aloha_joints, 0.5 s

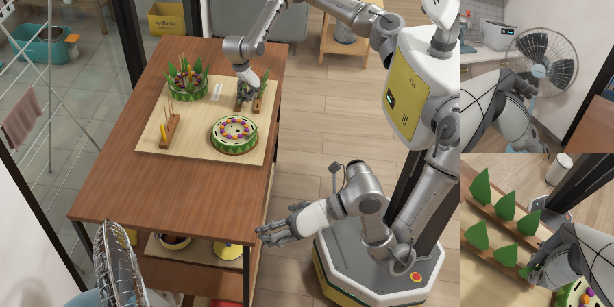R joints 80 74 -86 112 107 -78 -110, 568 -344 72, 37 -13 -92, -87 31 -39, 3, tips 17 40 135, 26 59 136, 7 59 136, -10 43 71. L joints 24 24 14 136 25 -100 67, 600 341 229, 50 -53 -68, -78 -62 -9, 104, tips 9 10 133, 25 -112 135, 6 -113 135, -11 -113 131. Torso joints 690. Camera 793 961 1155, -9 -68 -73, -99 16 -3
[0.425, 0.413, 0.240, 2.381, 0.438, -1.746, 1.174, 1.00, 0.009, 0.010, 0.133, 0.025, -0.112, 0.135, 0.006, -0.113, 0.135, -0.011, -0.113, 0.131, 1.399, 1.284, -1.502, 1.956, 1.865, -1.366, -1.916, 0.03, 0.017, 0.040, 0.135, 0.026, 0.059, 0.136, 0.007, 0.059, 0.136, -0.010, 0.043, 0.071, 0.690]

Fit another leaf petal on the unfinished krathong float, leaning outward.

[0.424, 0.413, 0.241, 2.382, 0.438, -1.746, 1.174, 1.00, 0.009, 0.010, 0.133, 0.025, -0.112, 0.135, 0.007, -0.113, 0.135, -0.011, -0.113, 0.131, 1.428, 1.303, -1.479, 1.970, 1.892, -1.397, -1.908, 0.00, 0.017, 0.044, 0.134, 0.026, 0.056, 0.135, 0.007, 0.060, 0.135, -0.010, 0.043, 0.069, 0.690]
